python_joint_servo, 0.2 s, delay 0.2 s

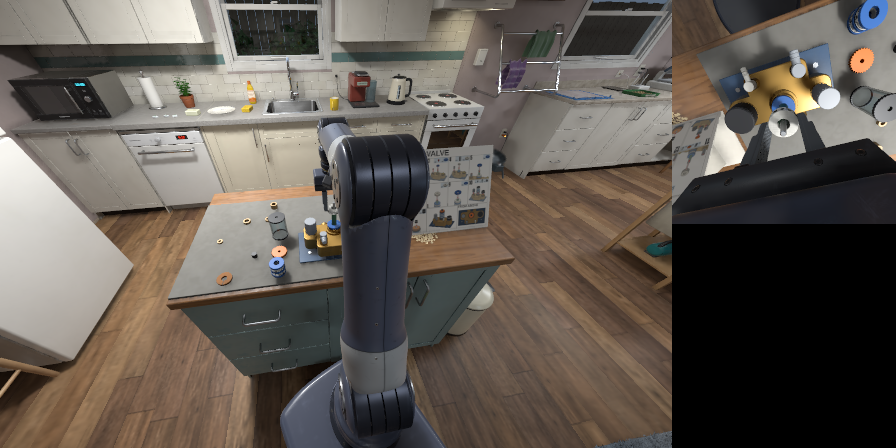R joints 22 26 70 0 84 0, 489 -175 1076, 0 0 -100, 39 92 0, 40. Torso joints 466. Base. Camera 12 109 1499, 63 -39 -67, -52 -85 0
arm.servo_j([0.389, 0.447, 1.223, 0.001, 1.467, 0.008])
arm.gripper.move(0.040)
torso.move(0.466)
base.move(0.000, 0.000, 0.000)

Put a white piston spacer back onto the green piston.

arm.servo_j([0.389, 0.470, 1.293, 0.001, 1.375, 0.009])
arm.gripper.move(0.030)
